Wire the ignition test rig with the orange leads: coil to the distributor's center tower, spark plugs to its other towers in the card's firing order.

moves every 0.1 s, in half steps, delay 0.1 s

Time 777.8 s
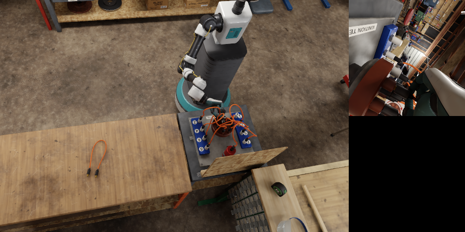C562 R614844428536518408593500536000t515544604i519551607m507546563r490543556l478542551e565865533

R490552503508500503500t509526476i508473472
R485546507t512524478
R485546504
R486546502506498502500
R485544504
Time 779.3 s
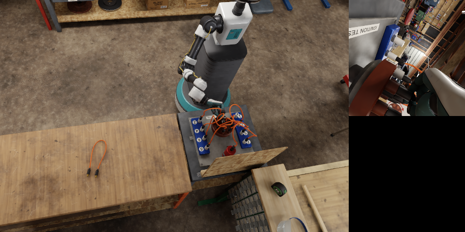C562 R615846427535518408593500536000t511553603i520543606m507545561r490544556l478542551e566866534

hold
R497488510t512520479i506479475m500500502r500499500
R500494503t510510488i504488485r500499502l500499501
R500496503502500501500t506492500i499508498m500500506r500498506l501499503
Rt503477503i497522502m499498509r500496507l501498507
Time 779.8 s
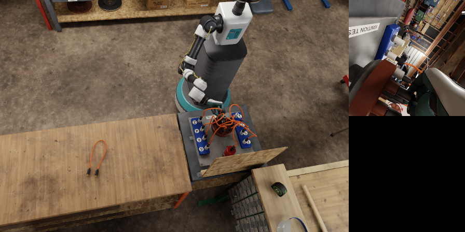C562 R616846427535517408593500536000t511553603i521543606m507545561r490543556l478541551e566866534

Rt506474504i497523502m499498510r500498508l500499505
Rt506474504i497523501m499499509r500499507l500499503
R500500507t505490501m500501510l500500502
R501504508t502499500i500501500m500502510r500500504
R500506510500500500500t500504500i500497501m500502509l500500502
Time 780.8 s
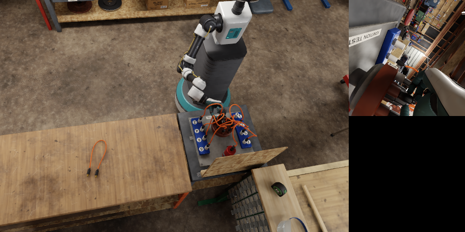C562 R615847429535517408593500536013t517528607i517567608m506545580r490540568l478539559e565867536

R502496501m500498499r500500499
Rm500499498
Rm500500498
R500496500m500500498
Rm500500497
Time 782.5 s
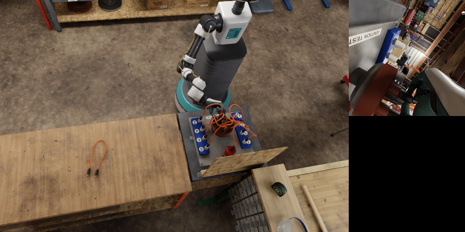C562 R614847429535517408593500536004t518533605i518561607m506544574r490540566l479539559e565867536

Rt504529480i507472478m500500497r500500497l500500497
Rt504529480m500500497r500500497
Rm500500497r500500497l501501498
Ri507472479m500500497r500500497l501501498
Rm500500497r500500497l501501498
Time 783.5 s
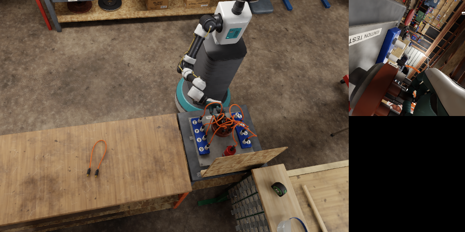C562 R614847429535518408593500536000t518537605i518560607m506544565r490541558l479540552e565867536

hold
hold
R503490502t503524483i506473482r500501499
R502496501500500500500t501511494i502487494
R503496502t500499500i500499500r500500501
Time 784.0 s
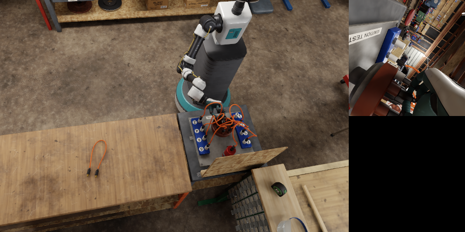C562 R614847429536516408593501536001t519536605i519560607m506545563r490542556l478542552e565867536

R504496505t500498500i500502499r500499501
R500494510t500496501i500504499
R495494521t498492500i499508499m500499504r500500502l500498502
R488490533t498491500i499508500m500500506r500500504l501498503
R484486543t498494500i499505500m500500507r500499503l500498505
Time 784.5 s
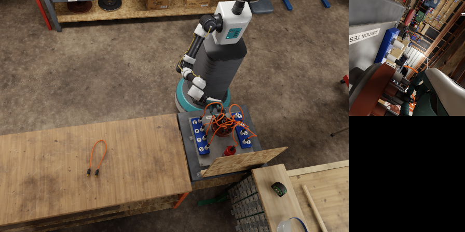C562 R614846431536516408593501536012t518529606i518567607m506544565r490541558l478540553e561867538

R485482544t500498501i500500501m500500506r500499506l500499504
R488482541m500499505l500500503
R494486525t500501500r500501503l500500503
R499492512m500500502r500500502l501500502
hold
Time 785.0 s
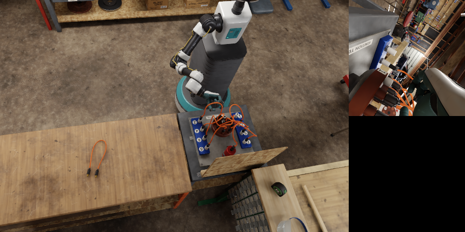C562 R610842440536517408593501536016t517525606i517568608m506543573r490540565l478539559e552865544

Rr500500501
hold
R495496506507504500500t498489502i498512502
R487498515518510499500t498484511i497520515
R473500523530518497500t498482516i498515515
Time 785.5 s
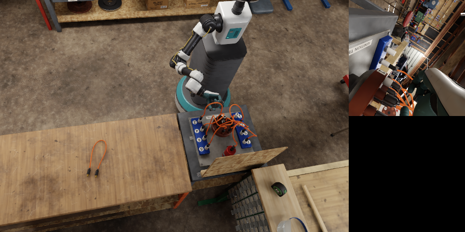C562 R610843440535518408594500535019t517523607i517571609m506544574r490540566l479539559e551864544

R464500526539526494500t499488513
R458502527545530493500i501503503
R458502524546534491500t500498502
R457502521544536490500
R457502518544538487500
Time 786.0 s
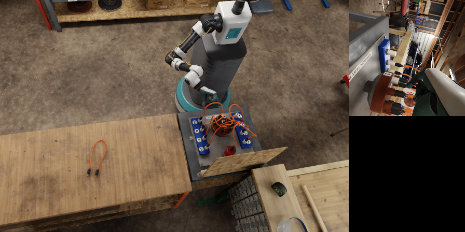C562 R600845446516548414598487511047t515505623i515589624m506544574r490540566l479539559e543860548

R455502517542540486500
R455504517541540488500
R455504514538542488500
R456504513537544487500
R455504511533544485500
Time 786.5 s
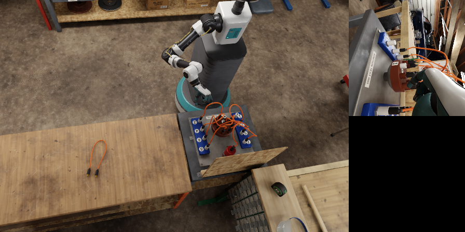C562 R587848451496576435593479470047t515504623i515590624m506544574r490540566l479539559e537854550

R453504510532546484500
R453504510531548485500
R452504507528550486500
R454504506526550484500
R451506506525550483500
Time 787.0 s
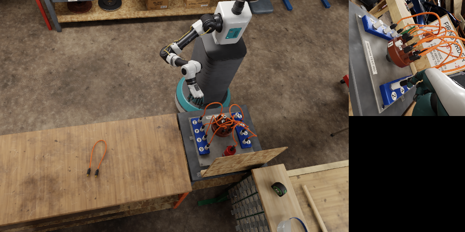C562 R572851454486593466565483426047t515504623i515590624m506544574r490540566l479539559e533849549

R451506506523550485500
R449506505521552485500
R450504503518552486500
R449506502517554487500
R449506502514554488500
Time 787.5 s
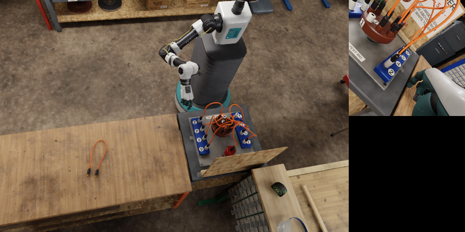C562 R560853456490599488528492404047t515504623i515590624m506544574r490540566l479539559e532847549

R449506502514556488500
R447506501511556488500
R447506501508556489500
R447506501507554490500
R447506501506556492500
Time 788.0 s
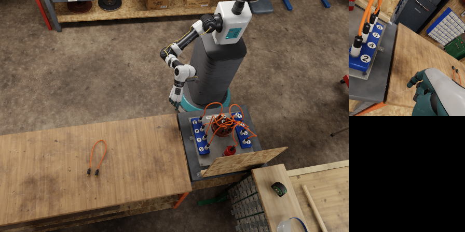C562 R545856456501600503473503404047t515504623i515590624m506544574r490540566l479539559e534848546

R448506499505556494500
R448506499504556495500
R447506498501556496500
R446506500500558497500
R447506498497558498500
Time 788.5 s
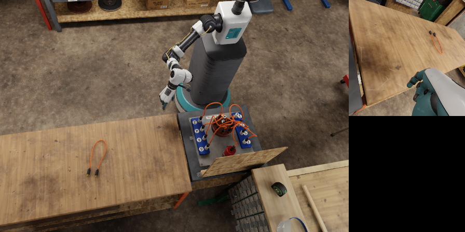C562 R531859455510599503430509429047t515504623i515590624m506544574r490540566l479539559e540850540

R447506498496558499500
R447506498494556501500
R445506497496556502500
R446508496495558504500
R448506494491558506500
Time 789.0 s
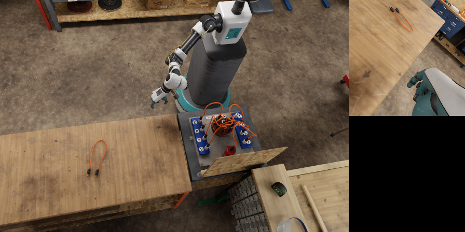C562 R518861454511599495406508468047t515504623i515590624m506544574r490540566l479539559e544851535

R446506493490556507500
R446506493490556510500
R449506492490552510500
R459504492490542510500
R472500494492528507500
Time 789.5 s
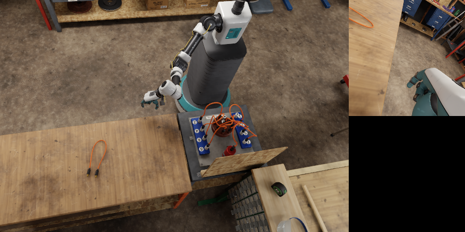C562 R503864451499599484402502518047t515504623i515590624m506544574r490540566l479539559e552847526

R488498499496514505500
R497496500499504502500
hold
hold
hold
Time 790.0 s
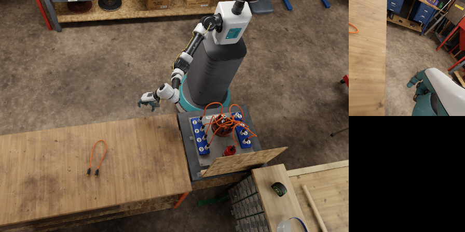C562 R499865450494598482405500530047t515504623i515590624m506544574r490540566l479539559e554845522

hold
R504494505
R502494507
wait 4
B500497501
B501492502
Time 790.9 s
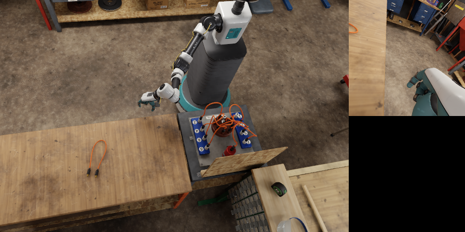C562 R499864450494598482405500530047t515504623i515590624m506544574r490540566l479539559e554845523

B503486503
B504480505
B505475507
B505469508
B506464509
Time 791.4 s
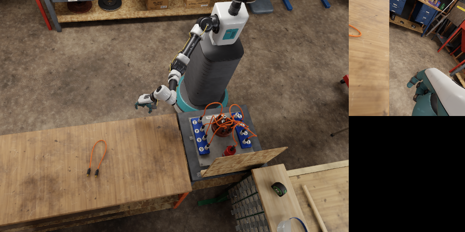C562 R492864444494598482404500529047t515504623i515590624m506544574r490540566l479539559e544845516

B507461510
B509457511
B509452512
B510448513
B510445514
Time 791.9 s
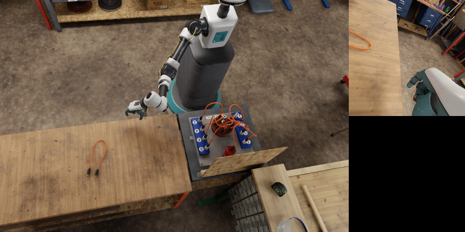C562 R477864429495598481403500525047t515504623i515590624m506544574r490540566l479539559e526845503

B511442515
B511441515
B512440515
B512439516
B512438516
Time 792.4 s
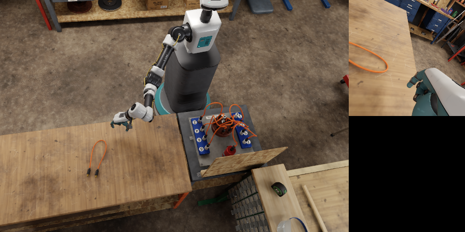C562 R459864411496598481402500520047t515504623i515590624m506544574r490540566l479539559e506845488

B512438516
B511439515
B511440515
B511443515
B511445514
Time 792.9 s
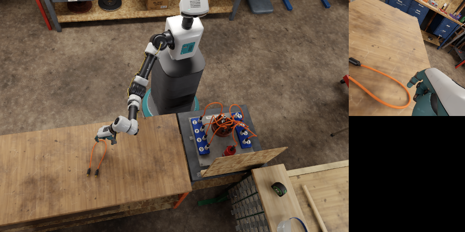C562 R440865387497598481401500514047t515504623i515590624m506544574r490540566l479539559e482845468

B510447513
B509451513
B508455512
B508459510
B507463509
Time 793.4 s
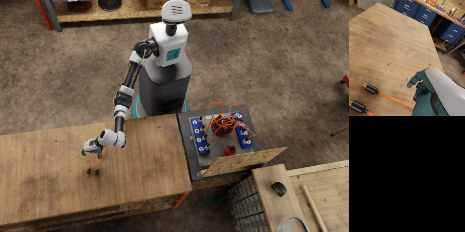C562 R425865367498598481400500509047t515504623i515590624m506544574r490540566l479539559e463845450

B506468508
B505473507
B504479506
B503485504
B502490502
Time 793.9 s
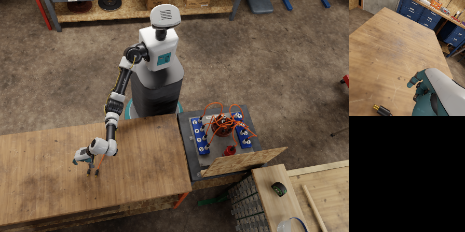C562 R416865354499598481400500506047t515504623i515590624m506544574r490540566l479539559e451845437

hold
hold
hold
hold
hold
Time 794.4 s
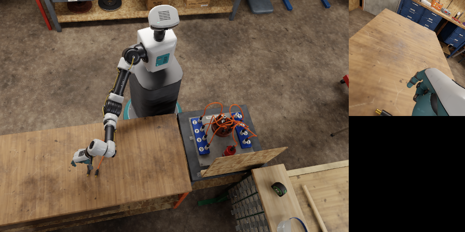C562 R415864353499598481400500506047t515504623i515590624m506544574r490540566l479539559e450845437

R502512497500502500500
R505528494500506500500
R507540490500508500500
R507544490500508500500
R506540495
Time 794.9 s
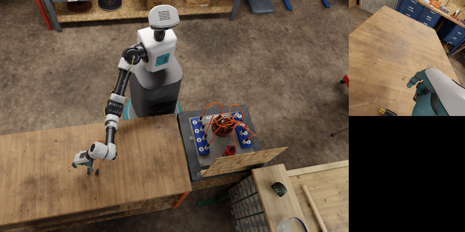C562 R415870351498598481400500509047t515504623i515590624m506544574r490540566l479539559e453845436

R504532501
R508522503
R513514502
R526504499
R536496499
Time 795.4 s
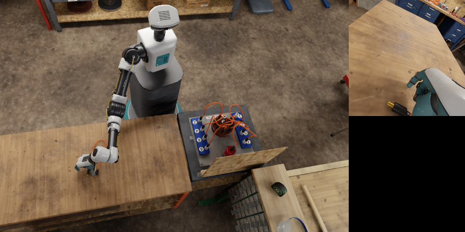C562 R417878350498598481401500511047t515504623i515590624m506544574r490540566l479539559e456847436

R532494501
R519494501
R499496504
R486496505
R486496505
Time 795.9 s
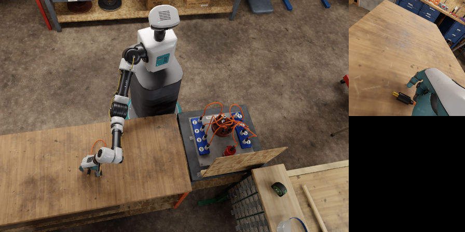C562 R423878349498598481401500511047t515504623i515590624m506544574r490540566l479539559e459847435

hold
hold
hold
hold
R499500504t500501499i499498497
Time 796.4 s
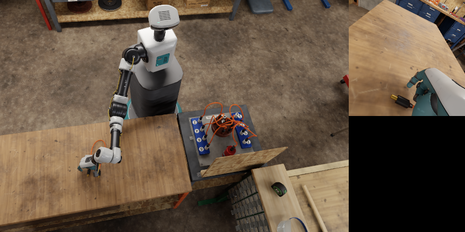C562 R421878350498598481401500511047t515504623i515590624m506544574r490540566l479539559e458847435

R499502504t500504493i499495492
R500506503500498500500t500504492i500495492
R500506503t500503493i500496492
R502506504500498500500t500505491i500496492
R502506504t501506492i501495493
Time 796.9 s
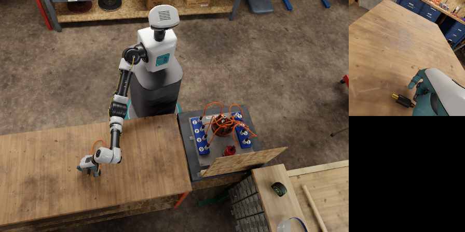C562 R421880350498598482401500510039t515509616i515583615m506544574r490540566l479539559e458847436

R500506503500498500500t501506493i501495495
R500504503t501505496i501495498
R500504503499498502500t501505498i501496499
Rt500505499i500495500
Rt500505500i500495500
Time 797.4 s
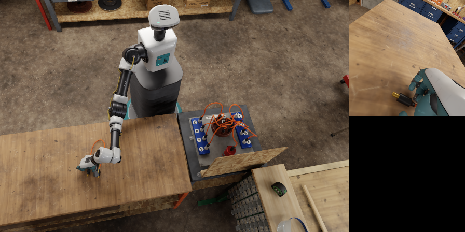C562 R421881350499598481400501509027t516517607i516575608m506544574r490540566l479539559e458848436

Ri501495500
Rt500502500i501495500
Rt500501500i501495500
R502496504t500501500i500495500
R502498504t500503500i500495500
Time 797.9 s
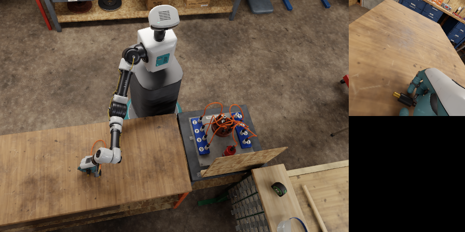C562 R421882349499598481400500509018t517523606i517568608m506544574r490540566l479539559e458849436

Rt500504500i500495500
Rt501505500i501495500
R500496503t501504500i501495500
Rt501504500i501495500
Rt500504500i500495500
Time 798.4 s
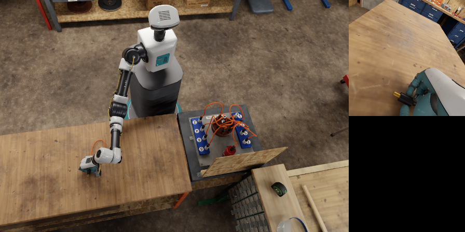C562 R421883349498598481400500509008t517529607i518559608m506544574r490540566l479539559e458849436

Rt500504498i500495497
Rt502517491i504484489m500500498r500500498l500500498
R500494503t504528482i506475479m500500497r500500497
R500486503t504530479i507473476m500500497l501500497
R499476504500496500500t504530479i507471476m500500497r500500497
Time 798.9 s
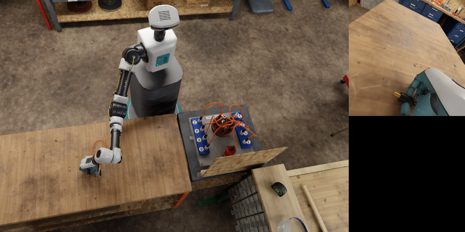C562 R421883349498598481400500509003t518532606i519557607m507544572r490540564l479539558e458849436

R499468504500484500500m500500497r500500497l501501497
R498464503500468500500i507470475m500500497r500500497
R496464505502456501500t504528480m500500497r500500497l500500498
R494464505508452506500m500500497r500500497l500500498
R489462505521464515500
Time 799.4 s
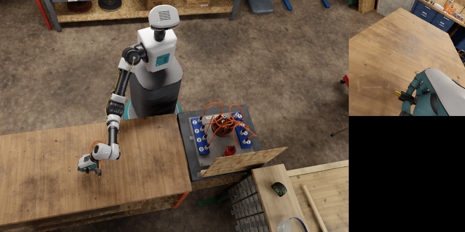C562 R420875350502598482401499484001t518535605i519559608m507544567r491540560l479540554e449851441

R486460502532480528500i508469474m500500497r500501498l500501498
R486460502540488537500
R485462507545490540500
R484460508544492542500m500501499r499501499l500501499
R481460509542490541500
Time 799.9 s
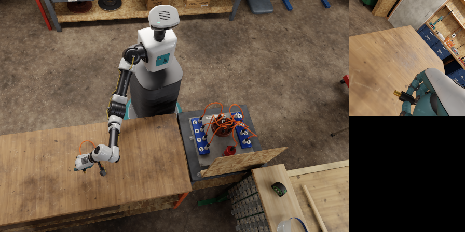C562 R415866351476596513408482465001t517535605i518559607m507544564r491541557l479541552e461841431

R481454509541486539500
R480448507542482538500r500502499
R479442509542478538500
R479440509541474535500
R477440511540472534500
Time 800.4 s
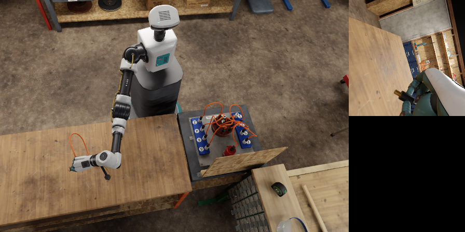C562 R409855353445575537422470445002t517535605i518559608m507545563r490543556l478541551e465835428

R477438511540472534500
R477432511542472531500
R479424509544472527500
R480412510547472524500
R483406510546470521500
